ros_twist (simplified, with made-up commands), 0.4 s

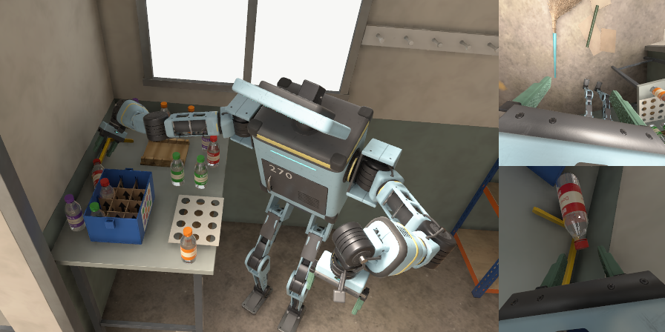R 259 -834 95, 71 -7 -70, 65 -33 69, 58. L 528 307 377, 0 0 -100, 0 -100 0, 110. Base. Camera 1113 356 1255, -66 -35 -66, -52 85 7

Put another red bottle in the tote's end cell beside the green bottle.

right_twist: {linear: {x: -0.004, y: 0.000, z: -0.003}, angular: {x: -0.02, y: 0.00, z: 0.03}}
right_gripper: {position: 0.058}
left_twist: {linear: {x: 0.000, y: 0.000, z: 0.000}, angular: {x: 0.00, y: 0.00, z: 0.00}}
left_gripper: {position: 0.110}
cmd_vel: {linear: {x: 0.000, y: 0.000}, angular: {z: 0.000}}
